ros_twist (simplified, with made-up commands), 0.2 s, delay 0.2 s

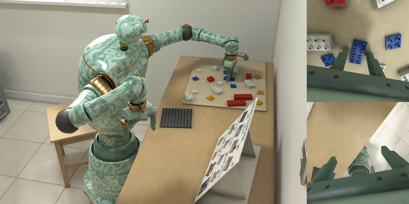R 404 -410 234, 1 0 -100, -55 -83 -1, 110. L 535 481 26, 0 0 -100, -3 -100 0, 46. Base. Camera 971 -1417 1144, -37 74 -56, 91 42 -5

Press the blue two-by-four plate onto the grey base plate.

right_twist: {linear: {x: 0.000, y: 0.000, z: 0.000}, angular: {x: 0.00, y: 0.00, z: 0.00}}
right_gripper: {position: 0.110}
left_twist: {linear: {x: 0.000, y: 0.001, z: -0.002}, angular: {x: 0.00, y: 0.00, z: 0.00}}
left_gripper: {position: 0.046}
cmd_vel: {linear: {x: 0.000, y: 0.000}, angular: {z: 0.00}}
